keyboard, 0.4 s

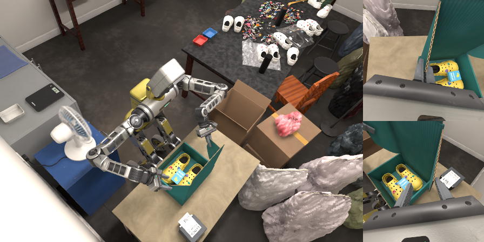R 46 1276 453, 76 64 7, 23 -17 -96, 57. L 293 1295 705, 37 72 -59, -85 0 -53, 2. Base. Camera 1576, 8 83 55, 100 -9 0

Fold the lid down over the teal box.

R> a11 r5 s78 k8 q17 l5 L> x2
